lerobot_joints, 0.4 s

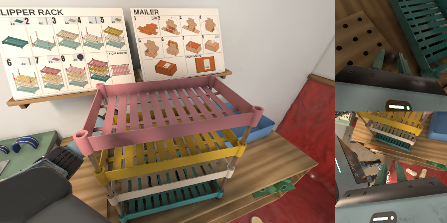R joints 99 48 -29 138 -65 96 20, 297 -147 459, 15 55 -82, 96 -27 0, 24. L joints 58 37 -15 49 -98 91 -97, 547 399 53, 11 -69 -72, -99 -15 0, 35. Torso joints 455. Base. Head 27 36. Camera 162 40 636, 72 37 -59, 45 -89 0
{"right_j1.pos": 99.5, "right_j2.pos": 48.0, "right_j3.pos": -29.1, "right_j4.pos": 137.7, "right_j5.pos": -64.9, "right_j6.pos": 96.4, "right_j7.pos": 20.0, "right_grip.pos": 22, "left_j1.pos": 58.2, "left_j2.pos": 37.4, "left_j3.pos": -14.8, "left_j4.pos": 48.8, "left_j5.pos": -97.8, "left_j6.pos": 91.2, "left_j7.pos": -96.6, "left_grip.pos": 32, "t1.pos": 454.8, "forward.pos": 0.0, "left.pos": 0.0, "turn_left.pos": 0.0, "pan.pos": 26.9, "tilt.pos": 35.9}

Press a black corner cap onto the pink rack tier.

{"right_j1.pos": 99.5, "right_j2.pos": 48.0, "right_j3.pos": -29.1, "right_j4.pos": 137.7, "right_j5.pos": -64.9, "right_j6.pos": 96.4, "right_j7.pos": 19.9, "right_grip.pos": 22, "left_j1.pos": 57.8, "left_j2.pos": 37.5, "left_j3.pos": -14.6, "left_j4.pos": 49.4, "left_j5.pos": -97.8, "left_j6.pos": 90.9, "left_j7.pos": -96.0, "left_grip.pos": 0, "t1.pos": 454.8, "forward.pos": 0.0, "left.pos": 0.0, "turn_left.pos": 0.0, "pan.pos": 26.8, "tilt.pos": 36.0}
